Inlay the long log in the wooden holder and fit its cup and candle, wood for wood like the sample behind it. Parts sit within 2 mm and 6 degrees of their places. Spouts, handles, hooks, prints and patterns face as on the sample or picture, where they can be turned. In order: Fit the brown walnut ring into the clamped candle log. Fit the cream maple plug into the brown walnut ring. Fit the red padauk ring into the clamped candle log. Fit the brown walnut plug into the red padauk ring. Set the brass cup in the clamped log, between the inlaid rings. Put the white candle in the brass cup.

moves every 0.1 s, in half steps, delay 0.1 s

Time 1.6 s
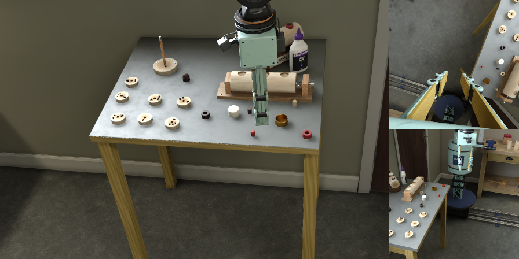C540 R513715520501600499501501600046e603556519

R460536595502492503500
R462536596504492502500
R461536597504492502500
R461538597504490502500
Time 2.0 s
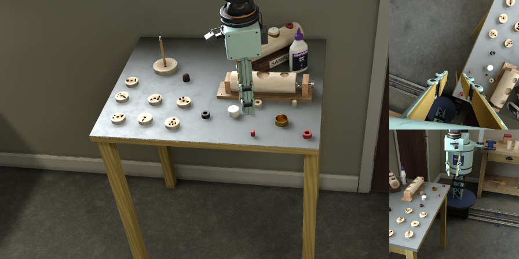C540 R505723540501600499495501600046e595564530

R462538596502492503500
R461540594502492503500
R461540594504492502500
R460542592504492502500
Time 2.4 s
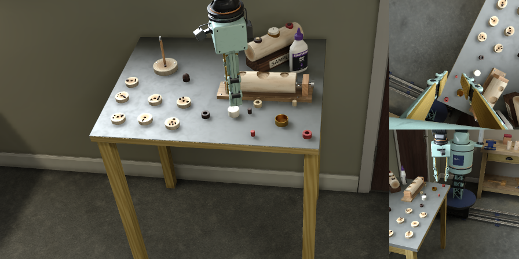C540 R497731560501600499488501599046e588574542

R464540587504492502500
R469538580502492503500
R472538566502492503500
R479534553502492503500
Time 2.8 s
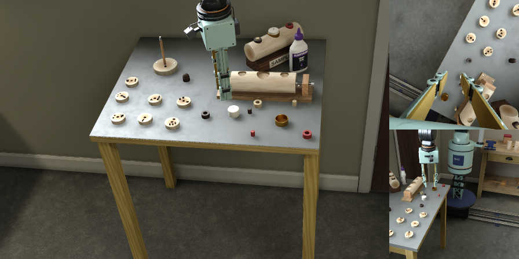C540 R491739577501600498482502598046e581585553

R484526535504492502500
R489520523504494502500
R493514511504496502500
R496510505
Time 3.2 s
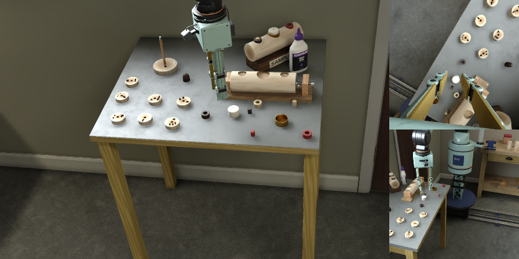C540 R488744583501600499478501597046e579590556

R498504501501498502500
hold
hold
hold
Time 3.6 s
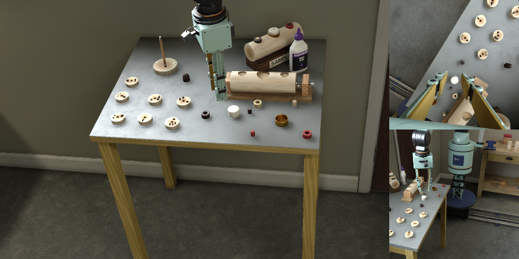C540 R488745583500600500477500597046e579590556

R499502498
R490508504
R479518508
R466534514
R460548515
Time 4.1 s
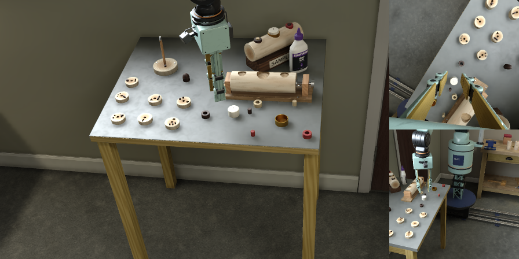C540 R485747584501600500477500597046e576595557

R458562516
R464568515
R474564511
R483554506
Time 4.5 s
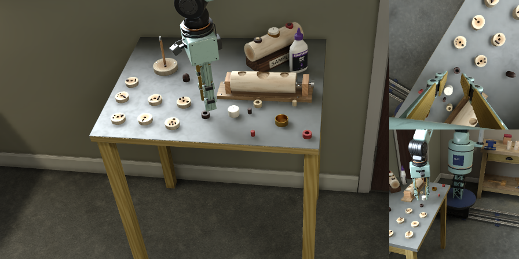C540 R477760587502600499477501597046e568610560

R490540504
R496528500
R500514500
R500508500
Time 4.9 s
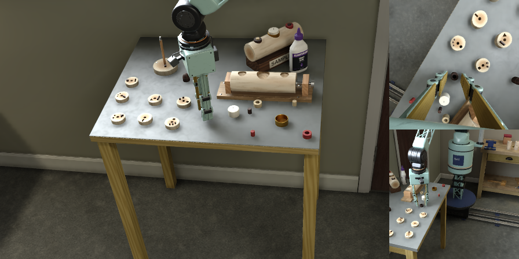C540 R475767588501600500477501597046e567614560

hold
hold
R500500500
hold
R500500500500500500460
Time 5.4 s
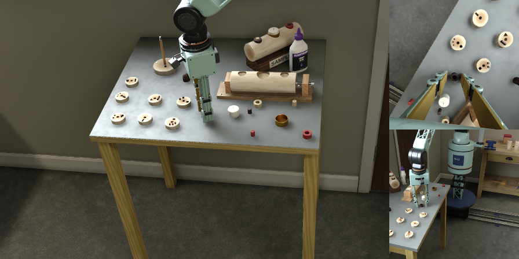C540 R475768588500600500477500597046e567614560

R500500500500500500460
R500500500500500500460
hold
R500500500500500500465
hold
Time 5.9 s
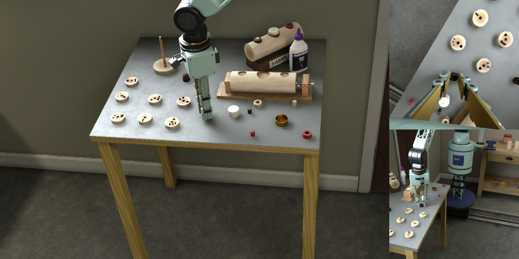C540 R475768588500600500477500597025e567614560

hold
hold
R500498500
R503486501
R505470504
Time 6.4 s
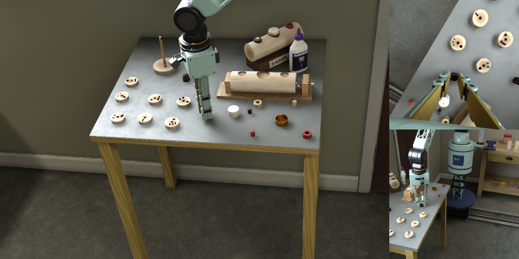C540 R476767588500600500477500597025e567613560

R515448512
R525436522500502500500
R544428537
R558430549
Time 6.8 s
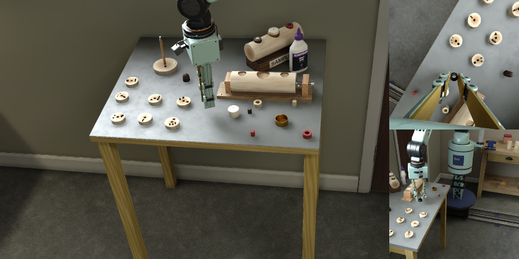C540 R481755592499600501478499597025e573602562

R573438561
R577448565498502497500
R576464563
R569478559
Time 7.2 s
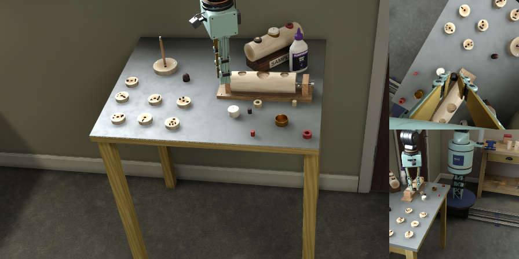C540 R496744605498600499479500598025e585588569

R559494551
R547506539502502496500
R530514526
R516516514
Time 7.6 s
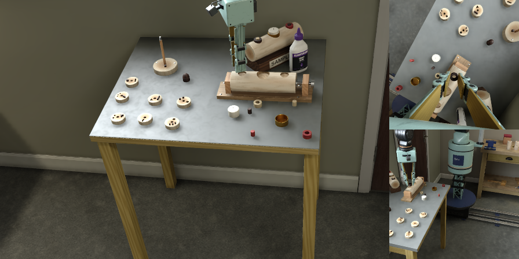C540 R506744613499600500479500598025e590585574

R507514507
R504508502
hold
R500502500
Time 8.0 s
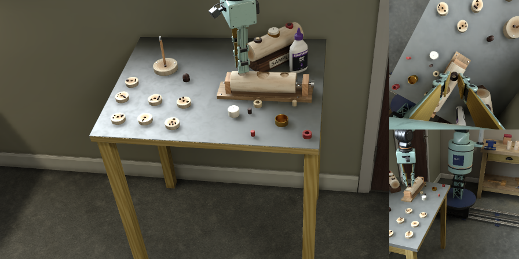C540 R507746614500600500479500598025e589586575

hold
hold
R499506498500506500500
R497512499500514500500
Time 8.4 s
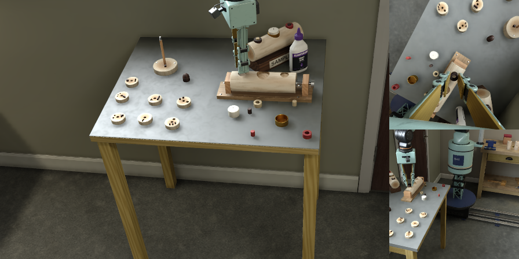C540 R507746614500600500481500598025e589586575

R498512501500524500500
R500508500500534500500
R500504500500540500500
R500504500500540500500
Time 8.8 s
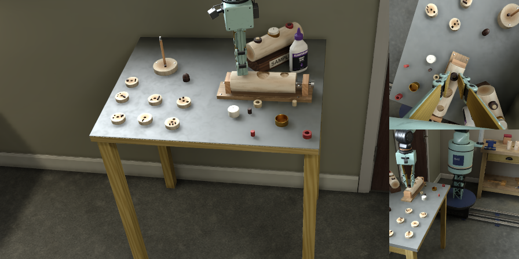C540 R507748614500600500503500600025e588587575

R498504501500540500500
R498504501500540500500
R500504500500540500500
R502506499500540500500
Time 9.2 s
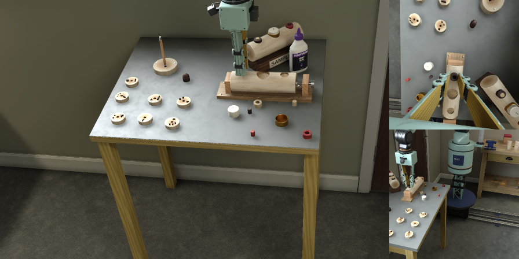C540 R507749614501600500532500595025e588588575

R502508499501534502500
R500510500500524500500
R498510501500514500500
hold
